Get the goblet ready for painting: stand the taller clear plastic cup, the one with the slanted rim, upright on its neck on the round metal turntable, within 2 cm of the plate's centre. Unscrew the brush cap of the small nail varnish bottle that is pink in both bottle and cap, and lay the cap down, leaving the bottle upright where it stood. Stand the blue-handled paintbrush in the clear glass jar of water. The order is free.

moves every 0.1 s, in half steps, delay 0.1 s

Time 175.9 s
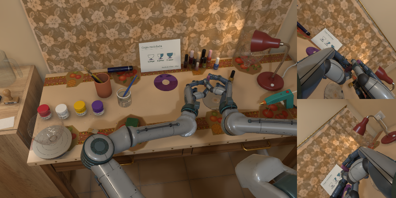C550 R558678429430500571571495570013t515533622i524560622m506562623r492530572l483530562e650663347 L557687429583502556556505417012t514466622i524440622m506438623r492471564l483469556e459669343

Lt503486495i498507498
Rt500501500
hold
Rt500505500m500496500r499502506l499502509
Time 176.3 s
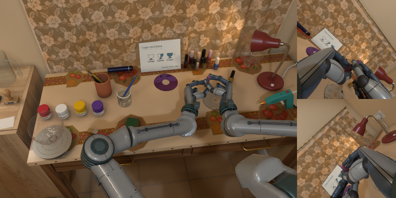C550 R558678429430498571571494570013t515533622i524560622m506562622r492530572l483530562e650663347 L557687429583502556556505417012t514466622i523440622m506438623r492471564l483469556e459669343

hold
Rt499500500m500501500l499502507
Rt501509497i499500500m500496498l500501502
Rt503526487i498491497m499486493r500499496l500500498
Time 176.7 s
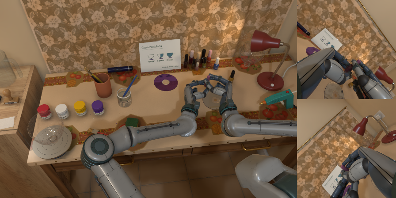C550 R558678429430498571571494570012t515534622i524560622m506562623r491532578l482532569e650663347 L557687429583502556556505417012t515466622i523440622m506438623r492471564l483469556e459669343

Rt506540475i497482493m499478488l501499496
Rt506540473i497478492m499476487r500499496l502499496
Rt506539474m499476486r500499496l502500496
Rr500499496l501500496
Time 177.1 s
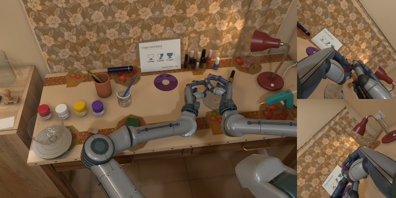C550 R558678429430498571571494570007t516538621i525559622m505561622r491531575l483531566e650663347 L557687429583502556556505417012t515467622i523441622m506438623r492471564l483469556e459669343

Rt505540473i492482493r500499496l501499496
Rt506541472i492484493m497477487r500499496l501499496
Ri493482492m497477487r500499496 Lt505474488i498512496m499515493r499500500l501500503
Lt507461477i497521492m498522488
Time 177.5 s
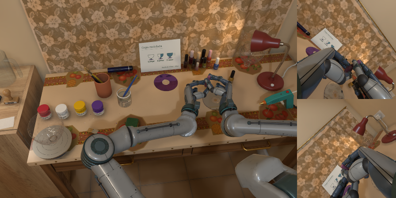C550 R558678429430498571571494570007t516538621i525558622m507560622r491530571l484530561e650663347 L557687429583502556556505417012t515467622i523441622m506438623r492471564l483469556e459669343

Rt506539473i495480492r500499496l500501499 Lt508457472i496523490m498524486r500500499l501500502
Li495522491l501500500
Rr500500496l500501499
hold
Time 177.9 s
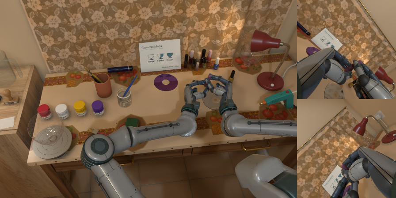C550 R558678429430498571571494570007t516538621i523559622m507560622r492529567l484531558e650663347 L557687429583502556556505417010t515465622i525442622m507439623r492471565l483469557e459669343

Li496523490
R502500499500490500500t505538474i496479491r500500497
R503500503500476500500
R506500504500466500500
